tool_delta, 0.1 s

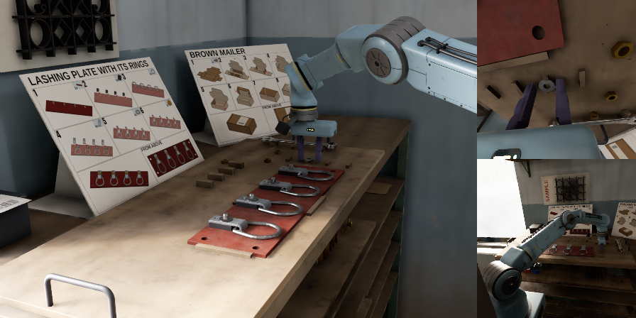R 154 337 1258, 1 100 1, -91 1 42, 33. Base. Camera 1187, 0 26 96, 100 2 0

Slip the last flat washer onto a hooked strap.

R500500500500500500467 B500500500
